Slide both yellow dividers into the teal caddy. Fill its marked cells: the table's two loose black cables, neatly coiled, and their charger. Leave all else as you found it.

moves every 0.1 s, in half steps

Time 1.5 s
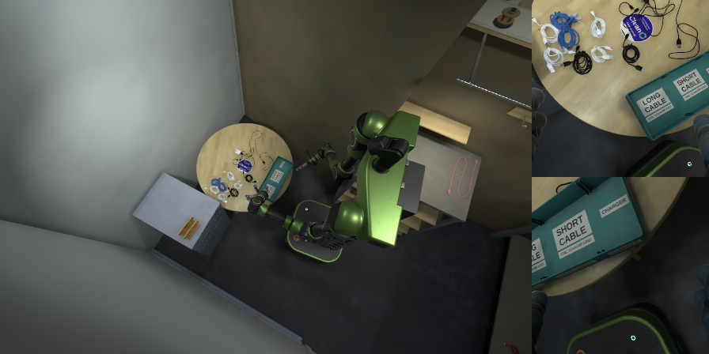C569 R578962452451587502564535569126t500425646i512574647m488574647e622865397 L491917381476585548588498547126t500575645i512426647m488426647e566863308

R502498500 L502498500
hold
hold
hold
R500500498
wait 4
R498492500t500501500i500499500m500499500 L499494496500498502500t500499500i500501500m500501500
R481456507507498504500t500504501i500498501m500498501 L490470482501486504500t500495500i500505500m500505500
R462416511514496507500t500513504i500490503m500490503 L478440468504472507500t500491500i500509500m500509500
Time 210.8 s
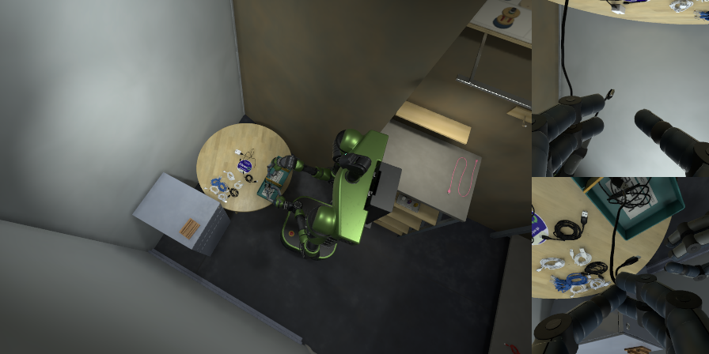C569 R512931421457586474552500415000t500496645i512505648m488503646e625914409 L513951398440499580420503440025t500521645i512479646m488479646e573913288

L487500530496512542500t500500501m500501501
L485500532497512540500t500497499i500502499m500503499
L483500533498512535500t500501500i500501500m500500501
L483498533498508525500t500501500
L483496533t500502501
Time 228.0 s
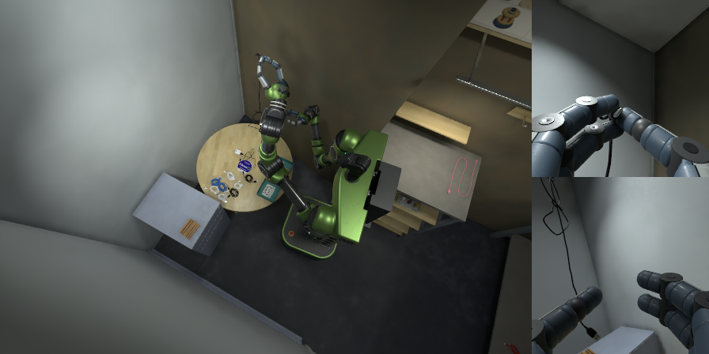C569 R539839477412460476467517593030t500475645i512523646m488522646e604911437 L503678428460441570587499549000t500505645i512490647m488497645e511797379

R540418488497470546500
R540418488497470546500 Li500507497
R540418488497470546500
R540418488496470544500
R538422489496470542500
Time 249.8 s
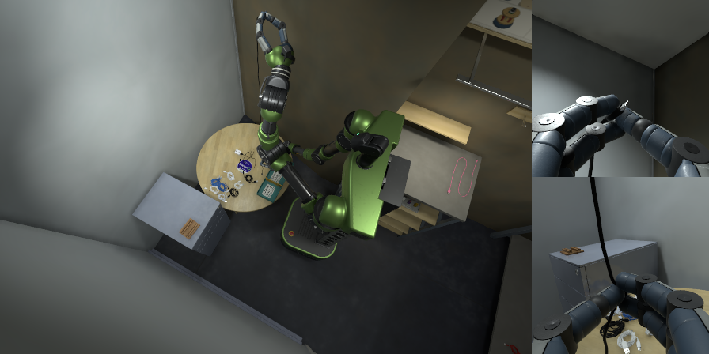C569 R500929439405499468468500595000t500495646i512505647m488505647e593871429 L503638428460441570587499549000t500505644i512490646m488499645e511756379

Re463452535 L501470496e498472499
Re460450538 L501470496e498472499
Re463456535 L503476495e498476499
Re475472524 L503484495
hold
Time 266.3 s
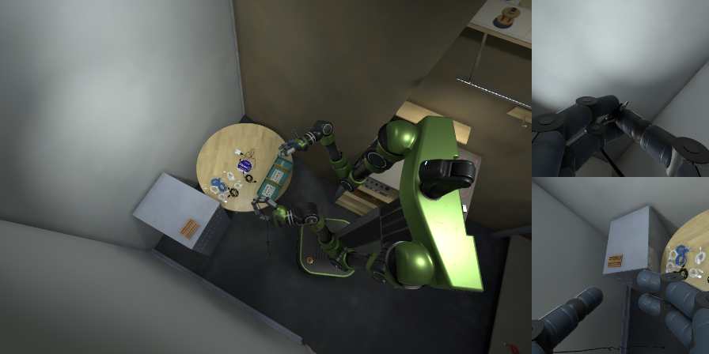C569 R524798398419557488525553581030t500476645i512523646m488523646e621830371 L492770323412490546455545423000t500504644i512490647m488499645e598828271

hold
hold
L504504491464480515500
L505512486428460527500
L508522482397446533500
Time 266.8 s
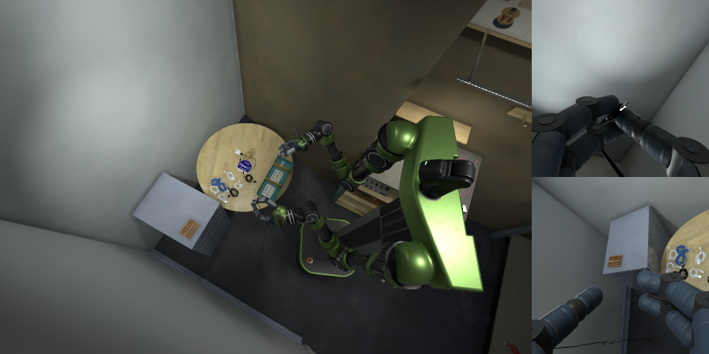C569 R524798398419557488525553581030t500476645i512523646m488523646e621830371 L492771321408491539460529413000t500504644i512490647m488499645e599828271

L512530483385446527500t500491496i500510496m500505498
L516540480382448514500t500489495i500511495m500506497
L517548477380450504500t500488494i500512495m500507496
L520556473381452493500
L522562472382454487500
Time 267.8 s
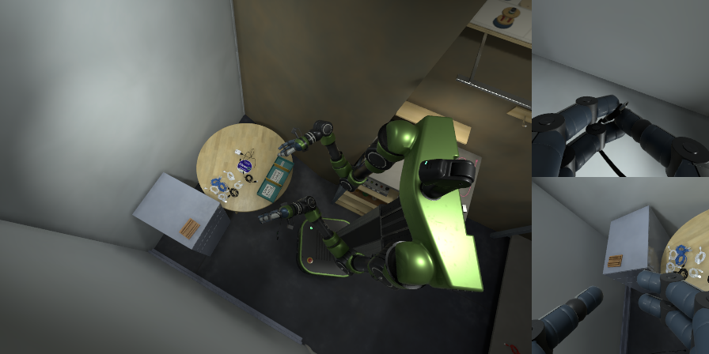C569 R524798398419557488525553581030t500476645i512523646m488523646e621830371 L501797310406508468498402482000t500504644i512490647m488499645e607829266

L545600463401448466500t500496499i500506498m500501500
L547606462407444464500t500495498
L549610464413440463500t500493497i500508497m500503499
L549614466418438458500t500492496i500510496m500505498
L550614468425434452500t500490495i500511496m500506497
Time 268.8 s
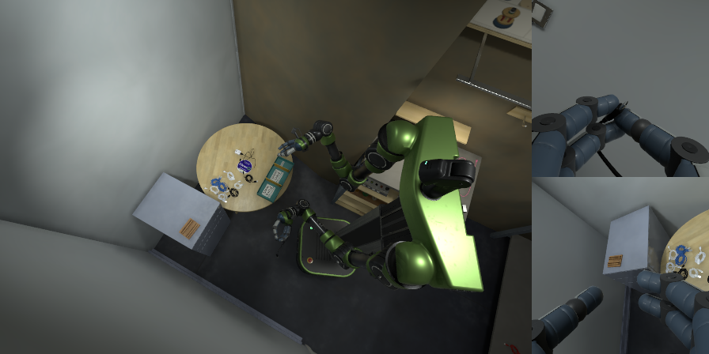C569 R524798398419557488525553581030t500476645i512523646m488523646e621830371 L520840296462485409420455541000t500503644i512490647m488499645e601828275

L541602482495424411500
L540596486511424409500
L538592489526424410500
L539586493541424412500
L538582495552422418500
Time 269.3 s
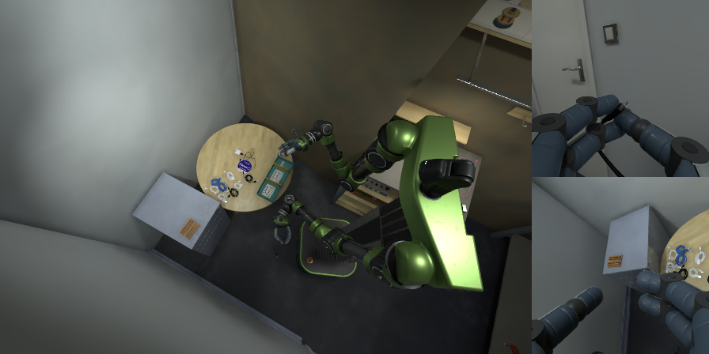C569 R524798398419557488525553581030t500476645i512523646m488523646e621830371 L530864293515497401404524485000t500503644i512490647m488499645e587820291

L535576502563422426500
L532570507573418433500
L530562513579414444500
L525552517582408456500
L520540524580398467500
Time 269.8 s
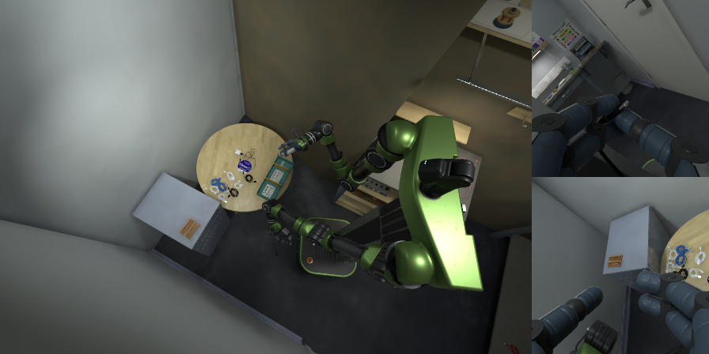C569 R524798398419557488525553581030t500476645i512523646m488523646e621830371 L539879295571519432446577466000t500503644i512490647m488499645e567810293

L515528527574390474500
L510512533564382477500
L504498534554378477500
L498484533547376474500
L493474530543376473500
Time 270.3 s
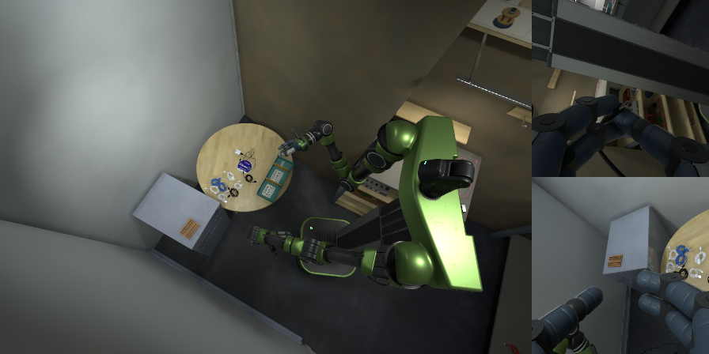C569 R524798398419557488525553581030t500476645i512523646m488523646e621830371 L541882303598518506484596477000t500503644i512490647m488499645e560812275

L486462528542376476500
L483452525543376482500
L478444520541376492500
L477438516538376505500
L474432512525376521500
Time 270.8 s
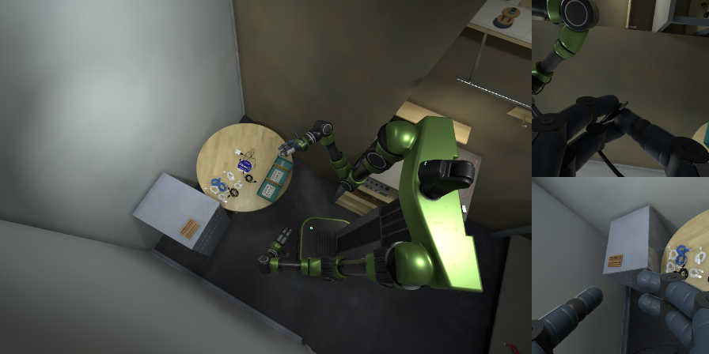C569 R524798397419557488525553581030t500476645i512523646m488523646e621830371 L536871312550491586504600509000t500503644i512490647m488499645e587826259

L473430508512378532500
L472428503491380541500
L470430497474386545500
L475434491461398542500
L478440487455412537500
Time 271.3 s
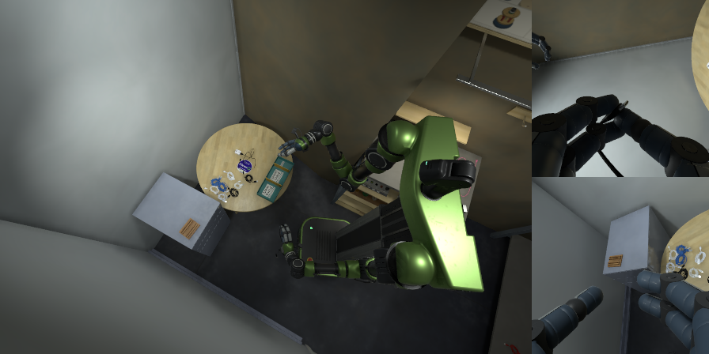C569 R524798398419557488525553581030t500476645i512523646m488523646e621830371 L528859313474501596472596491000t500503644i512490647m488499645e633828257

L482446484458426531500
L484450485462436530500
L488456484469444532500
L490460486474450537500
L493466487477456542500
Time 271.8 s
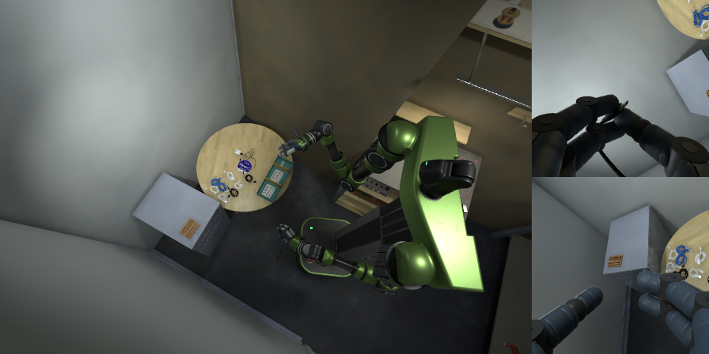C569 R524798398419557488525553581030t500476645i512523646m488523646e621830371 L524851310432516572467581451000t500503644i512490647m488499645e646823243

L494470491476462547500
L496478491467464553500
L496482491458464557500
L496482493461468550500
L497484497475480535500
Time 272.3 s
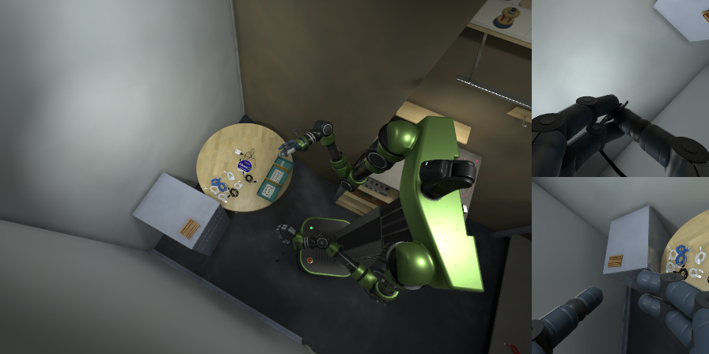C569 R524798398419557488525553581030t500476645i512523646m488523646e621830371 L522848307414504551459556427000t500503644i512490647m488499645e638823233

hold
Lt500492496i500509496m500504498
Lt500496498i500506497m500501499
hold
hold
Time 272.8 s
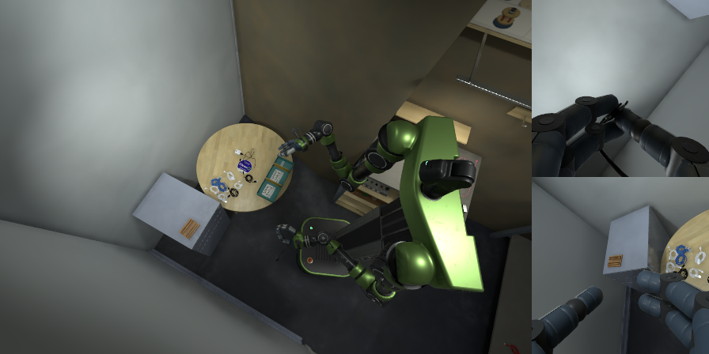C569 R524798398419557488525553581030t500476645i512523646m488523646e621830371 L521846307411498546459546421000t500504644i512489647m488498645e636824233

Lt500494498i500508497m500503499
Lt500493497i500509497m500505499
L500500500t500492496i500510496m500505498
hold
hold
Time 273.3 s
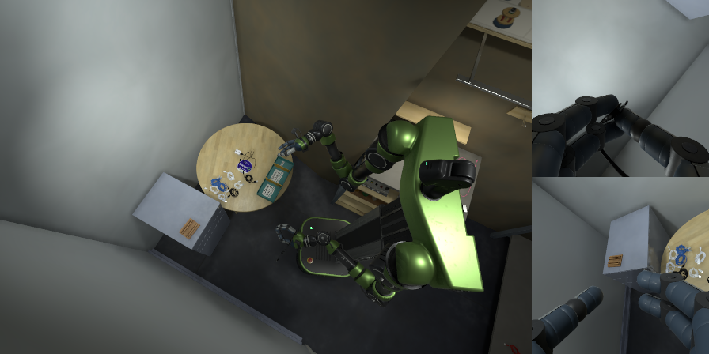C569 R524798398419557488525553581030t500476645i512523646m488523646e621830371 L521846307411498546459546421000t500503644i512490647m488498645e636824233

hold
L502498500
hold
hold
hold
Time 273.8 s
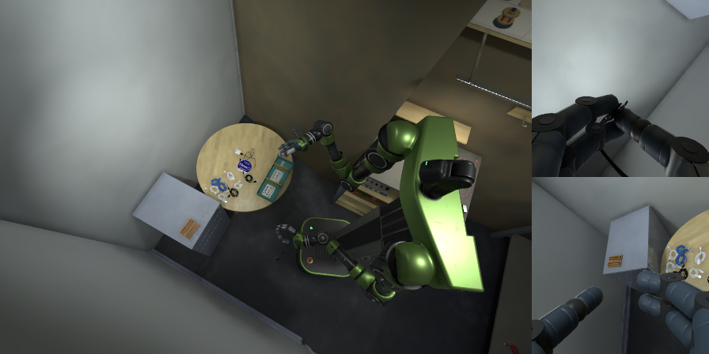C569 R524798398419557488525553581030t500476645i512523646m488523646e621830371 L521846307411498546459546421000t500503644i512490647m488498645e636824233

hold
hold
hold
hold
hold
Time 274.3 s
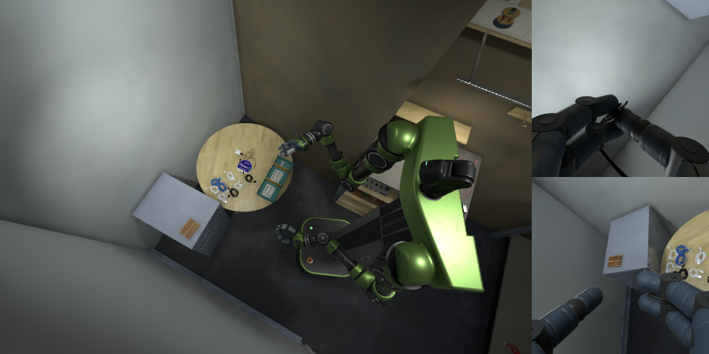C569 R524798398419557488525553581030t500476645i512523646m488523646e621830371 L521846307411498546459546421000t500503644i512490647m488498645e636824233

hold
hold
hold
hold
hold
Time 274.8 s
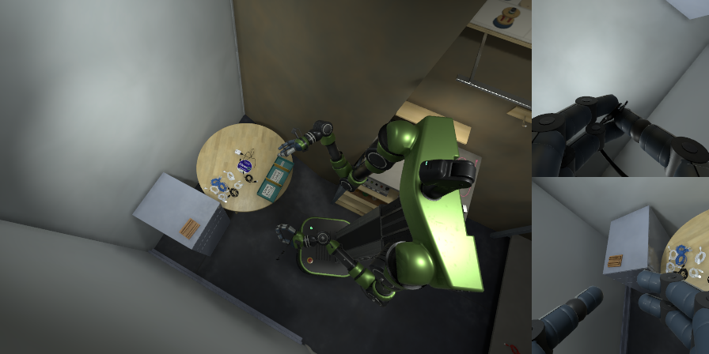C569 R524798398419557488525553581030t500476645i512523646m488523646e621830371 L521846307411498546459546421000t500503644i512490647m488498645e636824233

hold
hold
hold
hold
hold
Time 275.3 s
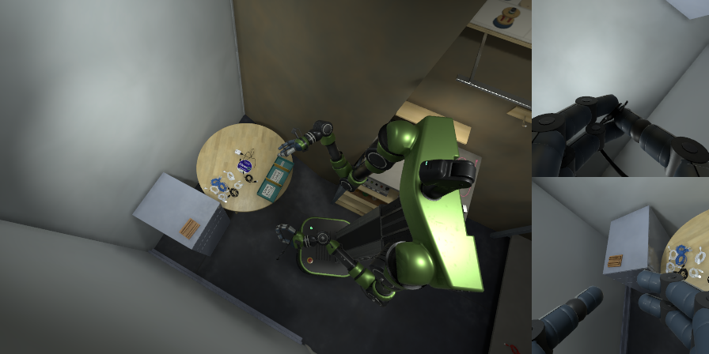C569 R524798398419557488525553581030t500476645i512523646m488523646e621830371 L521846307411498546459546421000t500503644i512490647m488498645e636824233

hold
hold
hold
hold
R502500501491488498500
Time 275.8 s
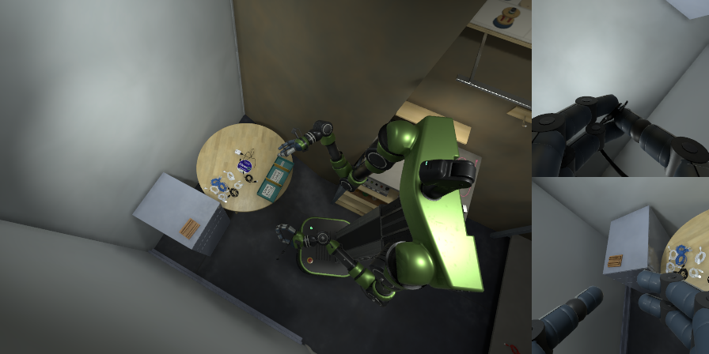C569 R524798398419557488525553581030t500476645i512523646m488523646e621830371 L521846307411498546459546421000t500503644i512490647m488498645e636824233

R500500502481476496500
R499500504474466496500
R499498504472466496500
R501498504481476496500
R502498501489486498500
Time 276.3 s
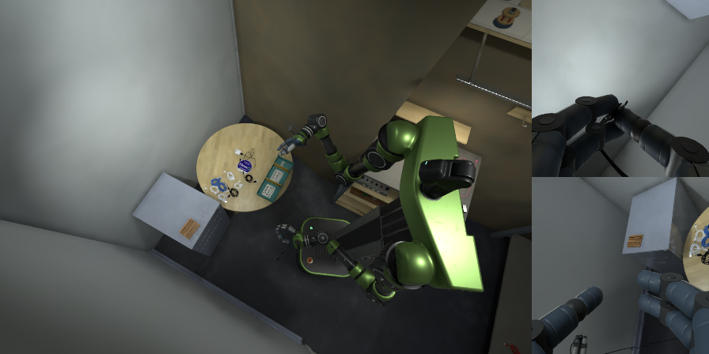C569 R524798398425555464511564576030t500476645i512523646m488523646e615829379 L521846307411498546459546421000t500503644i512490647m488498645e636824233

hold
hold
hold
hold
L501502494461482517500
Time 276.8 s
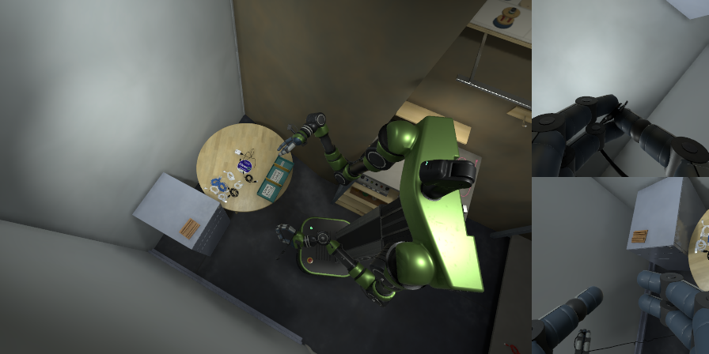C569 R524798398426555461509565575030t500476645i512523646m488523646e614829380 L521846307411498546459546421000t500503644i512490647m488498645e636824233

L500502490424464534500
L499500488391452544500
L499498488380448539500t500491495i500511495m500506497
L499500488374448524500t500489495i500512495m500507497
L501502485371448510500t500488494i500513494m500508496
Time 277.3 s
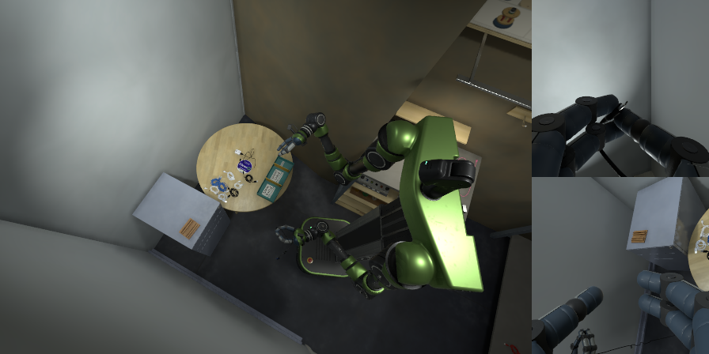C569 R524798398426555461510565575030t500476645i512523646m488523646e614829380 L520847305403499522478483404000t500503644i512490647m488498645e624828242

L502504483370450498500
L504506483372450487500
L504508483374450478500
L506508480376448472500
L508510480377444467500
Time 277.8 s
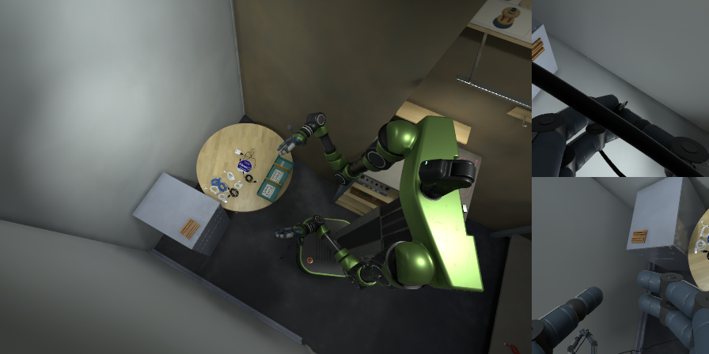C569 R524798398426555461509565575030t500476645i512523646m488523646e614829380 L520849301402507483502411455000t500503644i512490647m488499645e617830251

L509510479380440463500
L512514481384436460500
L512516481389430456500t500493497i500510496m500504498
L514522482397426448500t500496499i500507498m500502500
L517526484406420442500t500495498i500507497m500502499
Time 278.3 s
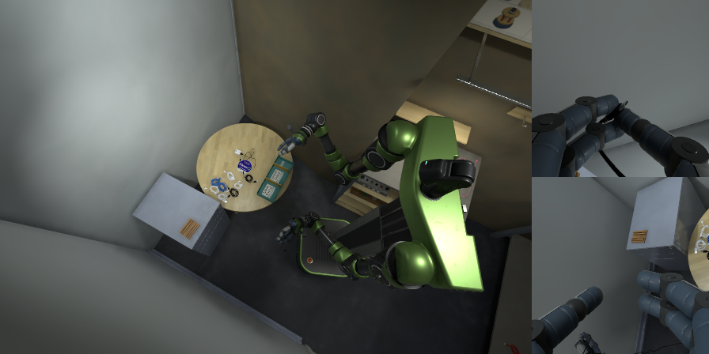C569 R524798398426555461510565575030t500476645i512523646m488523646e614829380 L522852296422498437476409533000t500503644i512490647m488498645e611830262

L519534485420416431500t500493497i500509496m500504498
L522538487432414422500t500491496i500511496m500506498
L522542489452414409500t500490495i500512495m500507497
L522544491471414402500t500489494i500513495m500508496
R503498497 L523548493492414397500t500487493i500514494m500509495
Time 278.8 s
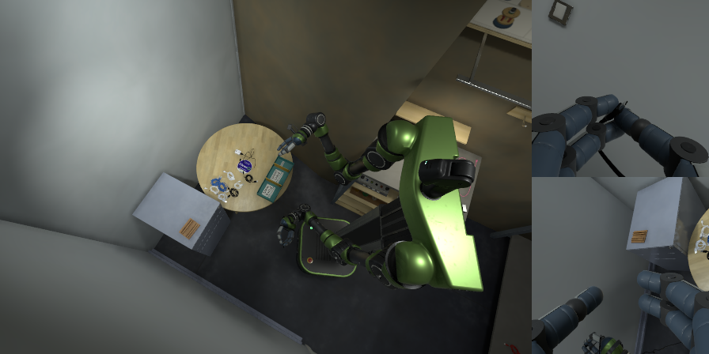C569 R524798398426555461510565575030t500476645i512523646m488523646e614829380 L528860292472486405410469531000t500503644i512490647m488499645e599827279

L524550496509414397500
L525552500527416399500m500508496
L525552502543418404500t500488494
L524550507559418412500
L525550509569416420500
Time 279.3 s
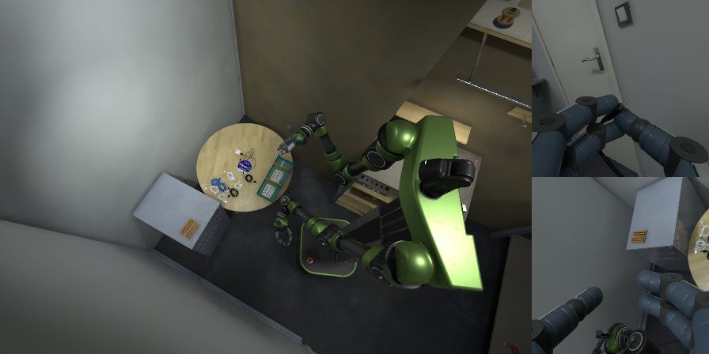C569 R524798398426555461510566575030t500476645i512523646m488523646e614829380 L534872292528503404411540475000t500503644i512490647m488499645e582817294

L524548513578412432500
L525544517584408445500
L522538524585400459500
L519530528581392469500
L514516532570382473500
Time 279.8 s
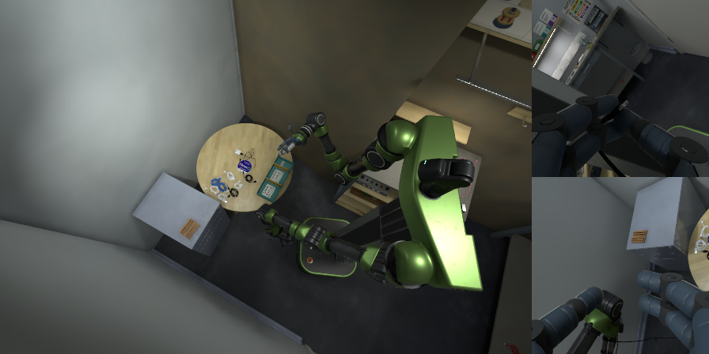C569 R524798398426555461509566575030t500476645i512523646m488523646e614829380 L540881298585524453459586469000t500503644i512490647m488499645e563809289

L508504533560376476500
L500488533551374473500
L495476532545372473500
L490464529545372473500
L486456526544372477500
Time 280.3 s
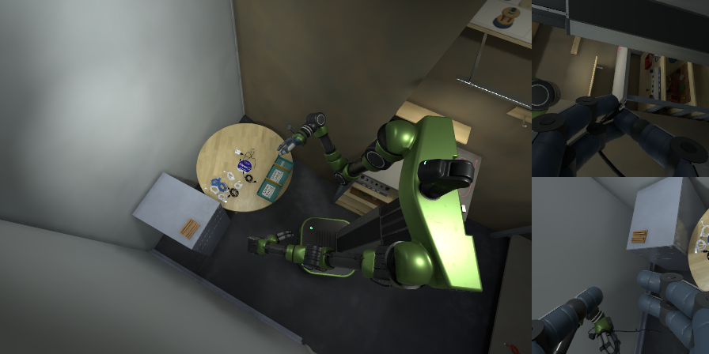C569 R524798398426555461509566575030t500476645i512523646m488523646e614829380 L540879307590507544498599487000t500503644i512490647m488499645e565816269

L481446523544374487500
L477438518541374499500
L475432514532376515500
L473430508519378526500
L472428504499380539500
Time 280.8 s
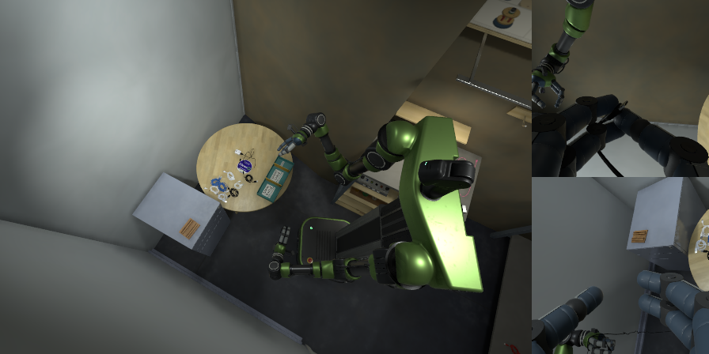C569 R524798398426555461509565575030t500476645i512523646m488523646e614829380 L533867313524488596493599514000t500503644i512490647m488499645e603830258

L473430498480382544500
L476434493465394541500
L481440488457408535500
L484446485458422531500
L486452485461434528500
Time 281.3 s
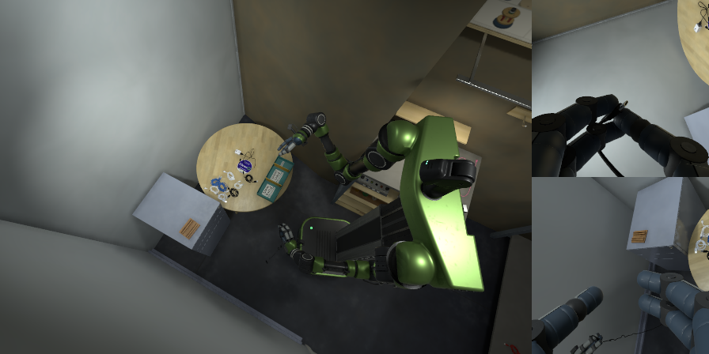C569 R524798398426555461509566575030t500476645i512523646m488523646e614829380 L526856312455509589469592475000t500503644i512490647m488499645e641826253

L488456484468442530500
L490462486473448533500
L493466487476454539500
L493472489476460545500
L496476491471464550500
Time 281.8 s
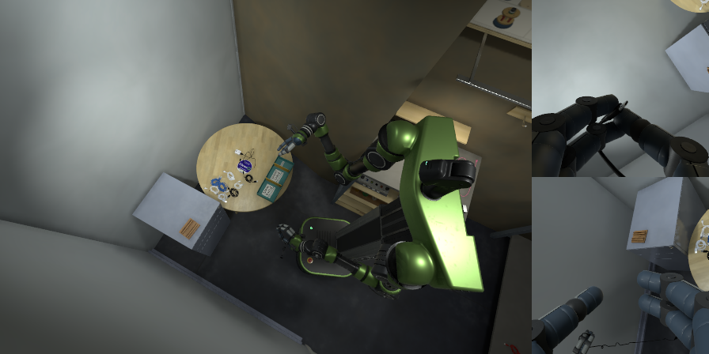C569 R524798398426555461509565575030t500476645i512523646m488523646e614829380 L523849309424511564464575444000t500503644i512490647m488499645e645822239

L496482491461464554500
L496484491458466555500
L499484494469474542500
hold
Lt500492496i500510496m500505498
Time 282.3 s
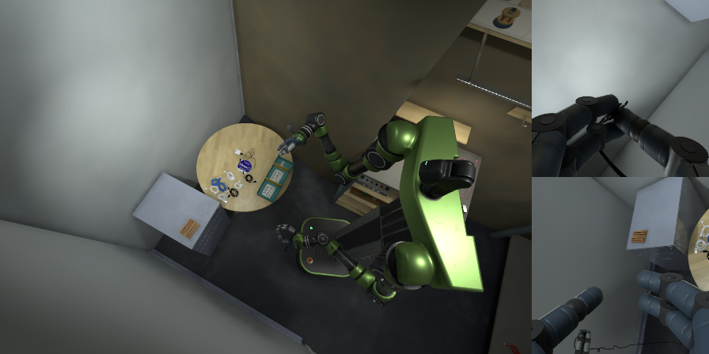C569 R524798398426555461510565575030t500476645i512523646m488523646e614829380 L521846307411498546458546422000t500503644i512490647m488499645e636824233

Lt500496498i500507497m500502499
hold
hold
Lt500494498i500509497
Lt500493497m500504498
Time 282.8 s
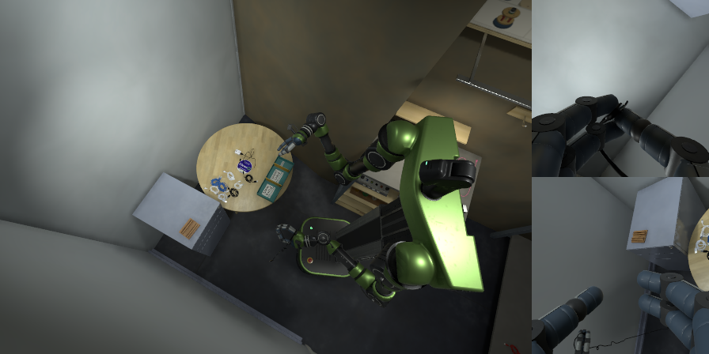C569 R524798398426555461509565575030t500476645i512523646m488523646e614829380 L521846307411497546458546421000t500504644i512490647m488498645e636824233

Lt500491496i500511496m500505498
hold
Lt500495498i500508497m500503499
hold
hold
